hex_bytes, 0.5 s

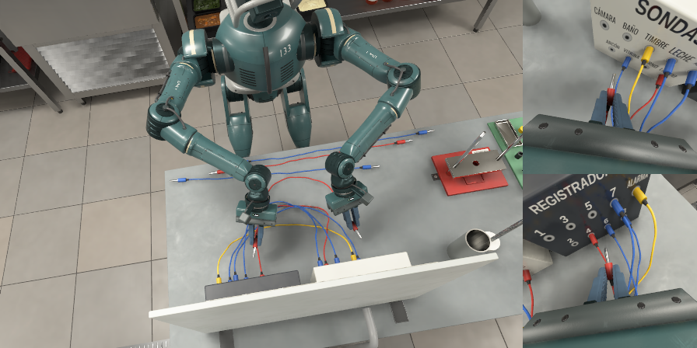R -90 1030 305, -10 81 -57, -99 -1 15, 12. L 197 1031 351, 24 83 -50, -91 1 -41, 12. Base. Camera 1125, -6 89 45, 100 7 0

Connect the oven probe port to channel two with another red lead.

7FA55DA219DF7FA53BFFF81BA9CA2F641805A8DFFE800800800
